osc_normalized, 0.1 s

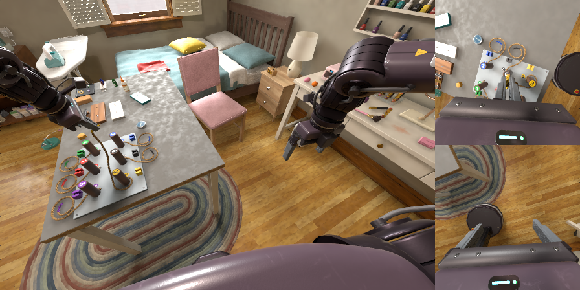R 356 -365 1056, 0 0 -100, 0 -100 0, 110. L 623 304 1077, 31 -15 -94, -87 -43 -22, 6. Base. Camera 120 -29 1455, 63 -15 -76, -23 -97 -1

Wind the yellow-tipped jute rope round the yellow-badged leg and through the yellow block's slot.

[0.000, 0.000, 0.000, 0.000, 0.000, 0.000, -1.00, -0.024, -0.133, -0.042, 0.034, 0.005, -0.075, 1.00, 0.000, 0.000, 0.000]
